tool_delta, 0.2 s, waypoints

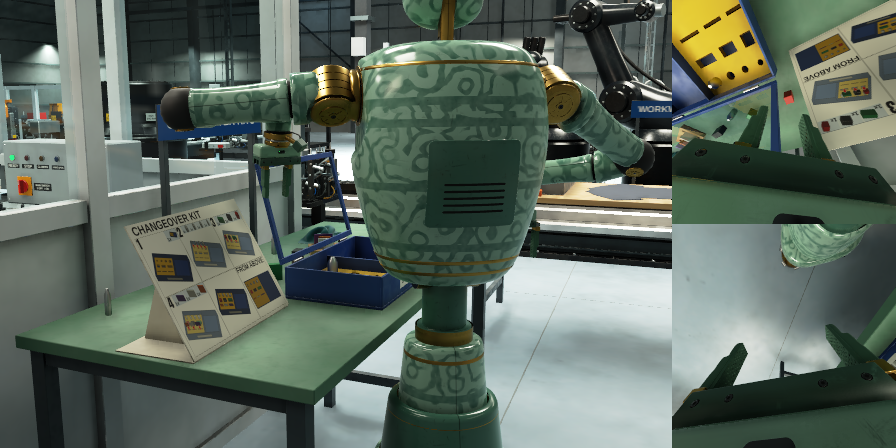R 465 400 1792, 0 100 0, -99 0 -14, 110. L -153 221 1711, -7 99 11, -86 0 -51, 44. Base. Camera 504, 0 17 98, 100 1 0

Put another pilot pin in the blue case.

R500500500 L492537482498501484500 B500500500
